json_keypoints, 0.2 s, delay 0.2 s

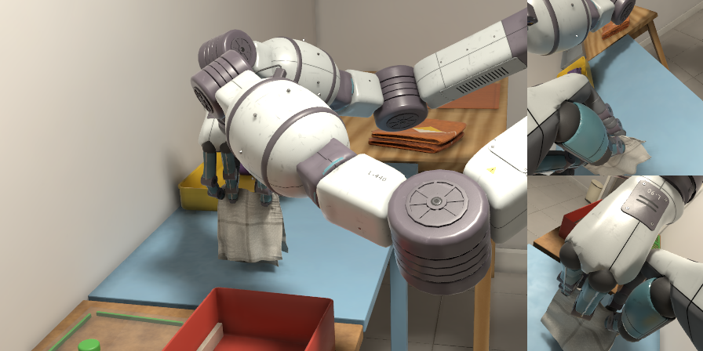R 775 49 154, 0 1 -100, 12 99 1, 0, tips 22 45 153, 30 62 155, 5 56 152. L 702 61 155, 0 0 -100, 13 99 0, 0, tips 21 -46 153, 31 -63 155, 4 -61 154. Base. Camera 489 1359 645, 16 -93 -33, -99 -14 -6
{"right": {"points": [774.8, 47.9, 274.4, 774.0, 39.3, 154.3, 776.3, 59.1, 154.5], "thumb": [22.1, 44.9, 153.4], "index": [30.4, 62.4, 154.9], "middle": [4.5, 56.4, 151.9]}, "left": {"points": [702.7, 61.1, 275.2, 703.6, 70.7, 155.2, 701.1, 50.8, 155.2], "thumb": [21.5, -46.1, 153.2], "index": [30.6, -63.3, 155.2], "middle": [4.3, -61.2, 154.0]}, "base": [0.0, 0.0, 0.000]}

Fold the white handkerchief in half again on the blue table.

{"right": {"points": [776.0, 47.6, 273.4, 774.9, 39.1, 153.3, 777.2, 59.0, 153.5], "thumb": [25.9, 82.0, 137.3], "index": [27.9, 36.9, 142.4], "middle": [6.5, 49.7, 148.2]}, "left": {"points": [702.8, 60.6, 274.7, 703.4, 70.4, 154.7, 700.8, 50.6, 154.8], "thumb": [25.7, -82.1, 136.4], "index": [27.8, -36.6, 142.5], "middle": [6.6, -50.4, 148.1]}}
